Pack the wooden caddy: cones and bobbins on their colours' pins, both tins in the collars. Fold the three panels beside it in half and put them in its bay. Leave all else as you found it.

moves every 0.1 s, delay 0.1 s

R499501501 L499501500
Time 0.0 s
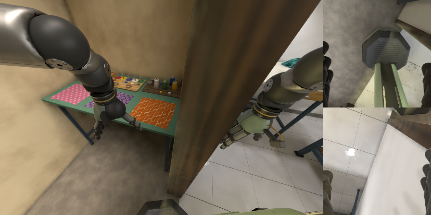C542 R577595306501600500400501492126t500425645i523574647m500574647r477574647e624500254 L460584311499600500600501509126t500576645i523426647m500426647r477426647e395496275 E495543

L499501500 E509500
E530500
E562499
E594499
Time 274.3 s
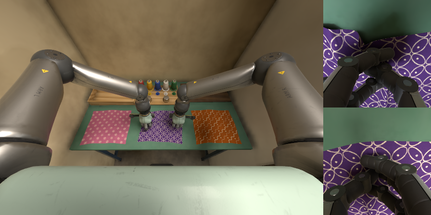C556 R528670328500600498495498400000t500494643i523488640m500504648r477488640e585553320 L477669330500600498505502600000t500490637i523513640m500479646r477513640e420552320 E500556

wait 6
Lt500493495
hold
L500502499
L500503499
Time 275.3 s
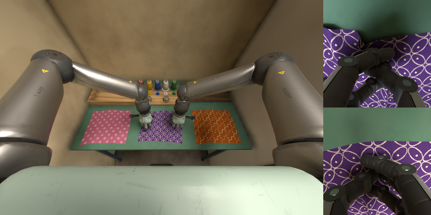C556 R528670328500600498495498400000t500494643i523488640m500504648r477488640e586553320 L477669330500600498505502600000t500489638i523513640m500479646r477513640e420552320 E500556

L500503499
hold
hold
hold
L500503499
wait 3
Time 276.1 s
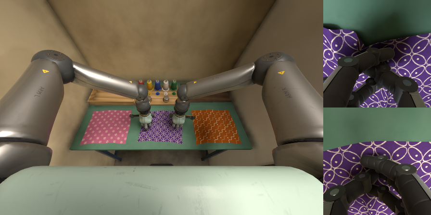C556 R528670328500600498495498400000t500494643i523488640m500504648r477488640e585553320 L477670330500600498505502600000t500488637i523513640m500479646r477513640e420552321 E500556

hold
hold
hold
hold
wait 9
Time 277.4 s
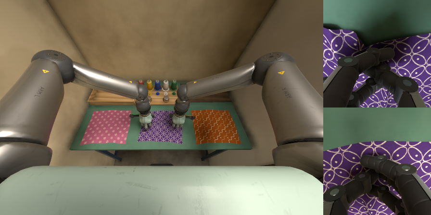C556 R528670328500600498495498400000t500494643i523488640m500504648r477488640e585553320 L477670330500600498505502600000t500489637i523513640m500479646r477513640e420552321 E500556

hold
hold
hold
hold
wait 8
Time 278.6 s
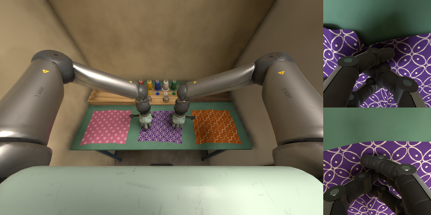C556 R528670328500600498495498400000t500494643i523488640m500504648r477488640e585553320 L477670330500600498505502600000t500489637i523513640m500479646r477513640e420552321 E500556

hold
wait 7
L500501499500500500500
hold
hold
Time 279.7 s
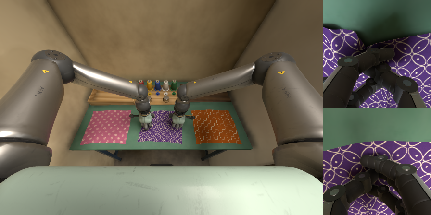C556 R528670328500600498495498400000t500494643i523488640m500504648r477488640e585553320 L477670330500600498505502600000t500488637i523513640m500478646r477513640e420552321 E500556

L500501499
hold
Lt500496497i500495502m500511497r500496502
Lt500514505i500480506m500501499r500480506
Lt500535507i500461507m500490500r500461507
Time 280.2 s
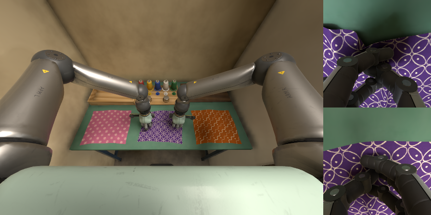C556 R528670328500600498495498400000t500494643i523488640m500505648r477488640e585553320 L477670330500600498505502600000t500490638i523510641m500479646r477510641e420552321 E500556

Lt500542507i500460505m500485500r500460505
Lt500536504i500470502
Lt500538505i500510499m500507500r500512499
Lt500531505i500523497m500517498r500526496
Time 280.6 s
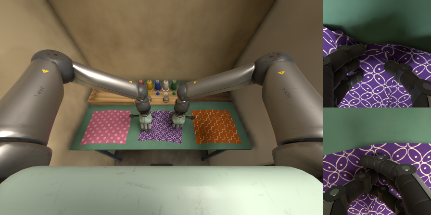C556 R528670328500600498495498400000t500494643i523488640m500505648r477488640e585553320 L477669329500600498505502600038t500522645i523473647m500466646r477471647e420552321 E500556

Lt500509502i500537492m500531495r500537492
Lt500501498i500488500m500499500r500488500
Lt500498496i500475502m500487501r500475502
Lt500504496i500474503m500479502r500474503
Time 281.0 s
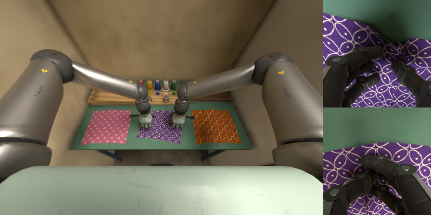C556 R528670328500600498495498400000t500494643i523488640m500505648r477488640e585553320 L477669330500600499505501600027t500529646i523491645m500484645r477492645e420552321 E500556

Lt500510498i500480501m500484501r500480501
Lt500511499r500487500
Lt500510500i500489500
Lt500508500i500492500r500496500
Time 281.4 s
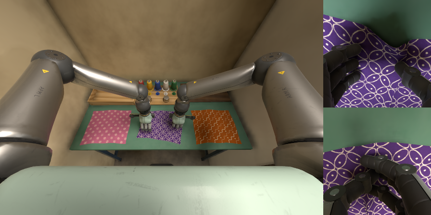C556 R528670328500600498495498400000t500494643i523488640m500505648r477488640e586553320 L477670330500600498505502600053t500536643i523468646m500465646r477466647e420552321 E500556

Lt500504501i500492500m500498500r500497500
R500502498 Lt500504501i500489500m500494500r500495500
R500500499t500516490i500503501m500484493r500503502 L500500499501500500500t500506502i500486500m500489500r500491500
R500498499t500497499i500521507m500504499r500522507 L500498500t500511501i500484499m500484500r500489500
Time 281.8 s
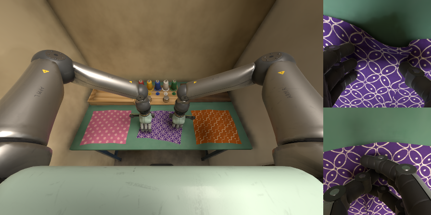C556 R528670328500600498495498400000t500495643i523488640m500505648r477488640e586553320 L477670330500600498505502600062t500541644i523458646m500462646r477462646e421552321 E500556

R500496500t500468504i500548509m500529501r500548509 L500496501t500514501i500490500r500489500
R500495500t500454503i500557505m500543499r500556505 L500496500t500508500i500497500m500494500
R500496500t500459502 L500496500i500501501
R500497500t500474499i500524497m500523497r500523497 L500497500i500502500
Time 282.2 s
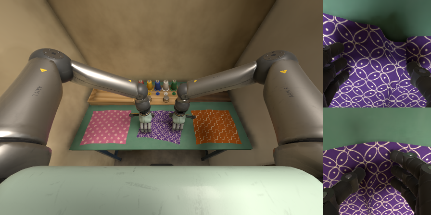C556 R528668328500600498495498400052t500466647i523535649m500536649r477535649e586552320 L477668330500600499505501600086t500553645i523447646m500449647r477450647e420551320 E500556

Rr500510498 Li500502500
L500500499
hold
hold
Rr500501500
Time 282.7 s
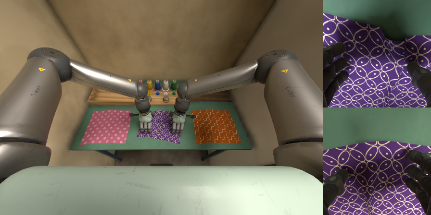C556 R528667328500600498495498400085t500448645i523551647m500551646r477551647e586551320 L477667330500600499505501600086t500553645i523449646m500449647r477450647e420550320 E500556

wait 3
L499500500
L499500502
L498500504
L497501504
L497503504
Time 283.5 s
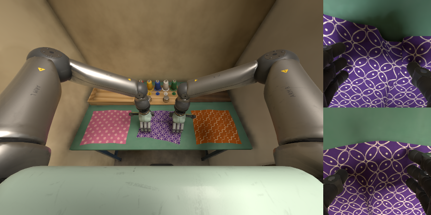C556 R528667328500600498495498400085t500448645i523551647m500551646r477551647e586551320 L476667331500600499505501600086t500553645i523449646m500449647r477450647e419550320 E500556

L498505503
L499505501
L500504500
L500503499
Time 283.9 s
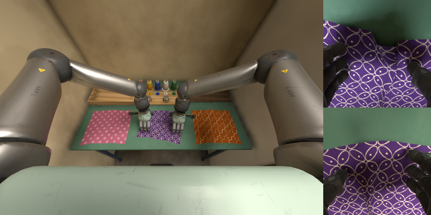C556 R528667328500600498495498400085t500448645i523551647m500551646r477551647e586551320 L475668333500600499505501600086t500553645i523449646m500449647r477450647e419551320 E500556

hold
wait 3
L500501499
L500502499
L500503499
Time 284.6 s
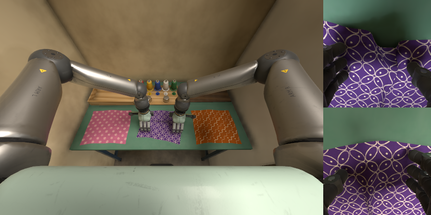C556 R528667328500600498495498400085t500448645i523551647m500551646r477551647e586551320 L475669333500600499505501600086t500553645i523449646m500449647r477450647e419551320 E500556

hold
L500502500
L500502500
L500502499
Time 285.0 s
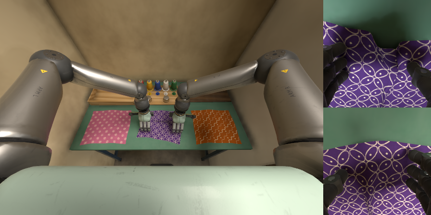C556 R528667328500600498495498400085t500448645i523551647m500551646r477551647e586551320 L475670333500600499505501600086t500553645i523449646m500449647r477450647e420552320 E500556

Lt500503500i500498500m500498500r500497500
Li500497500m500497500
Lt500504500
Li500497500m500497500
Lt500505500i500496500m500495500r500498500
Lt500507500i500496500m500494500r500497500
Li500497500m500493500
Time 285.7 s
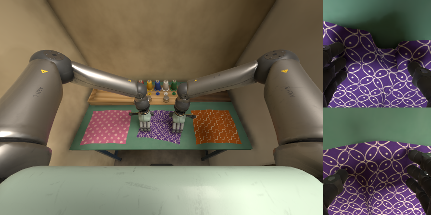C556 R528667328500600498495498400085t500448645i523551647m500551646r477551647e586551320 L475670333500600499505501600089t500555645i523446646m500448647r477447647e420552320 E500556

Lt500506499i500499500
Lm500498499
hold
L499502499t500505499i500498500m500497499r500497500
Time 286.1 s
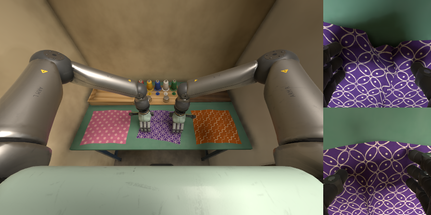C556 R528667328500600498495498400085t500448645i523551647m500551646r477551647e586551320 L476670333500600499505501600099t500559645i523443646m500442647r477444647e420552320 E500556

Lt500505500m500499500
Li500497500r500497500
Lr500497500
Lt500503500i500495500m500499501r500495500
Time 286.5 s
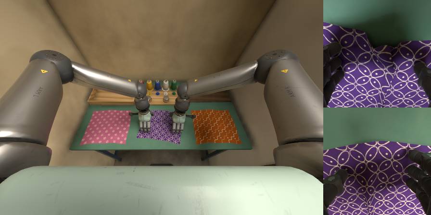C556 R528667328500600498495498400085t500448645i523551647m500551646r477551647e586551320 L475670333500600499505501600105t500563644i523443646m500441646r477443647e419552320 E500556

Li500494500m500498501
Lm500498500r500498500
Li500496500
L500502499t500504500i500495500m500497500r500498500
Li500495500m500496500
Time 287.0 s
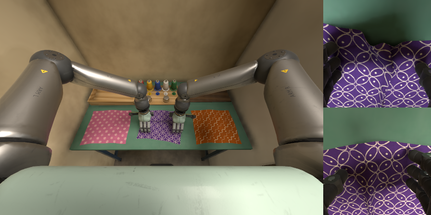C556 R528667328500600498495498400085t500448645i523551647m500551646r477551647e586551320 L475670333500600499505501600108t500565644i523437647m500439647r477438647e419552320 E500556

Li500495499m500498500
Lt500502500
Lt500504500i500495499m500498500r500497500
Li500498500
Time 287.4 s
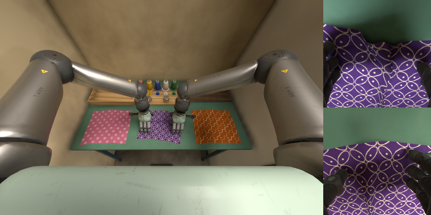C556 R528667328500600498495498400085t500448645i523551647m500551646r477551647e586551320 L475670333500600499505501600114t500568644i523433646m500436647r477437647e420552320 E500556

Li500501500
Lr500498500
Lt500504499i500500501m500497500r500497500
Li500498500
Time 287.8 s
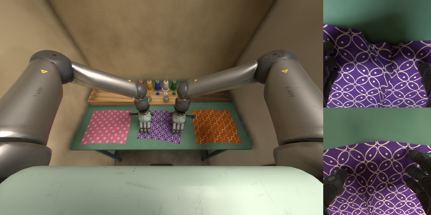C556 R528667328500600498495498400085t500448645i523551647m500551646r477551647e586551320 L475670333500600499505501600118t500570645i523433646m500434647r477433647e419552320 E500556

hold
Lt500502500
Lt500503500i500496500m500498500r500498500
Lt500502500i500495500
Lt500501500m500498500
